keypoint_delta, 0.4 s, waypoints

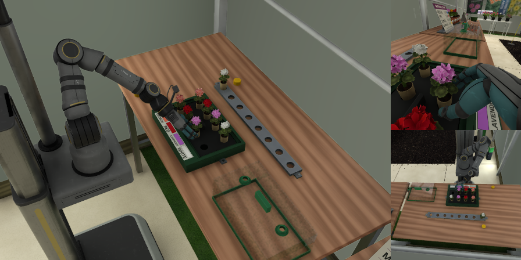R -19 1046 1058, 62 76 20, 31 0 -95, 51, tips 12 7 105, 18 71 106, 3 71 105. Base. Camera 1116, 0 70 71, 100 1 0

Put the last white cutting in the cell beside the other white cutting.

R521421498481499521504499521t500500500i500500500m500500500 B500500500
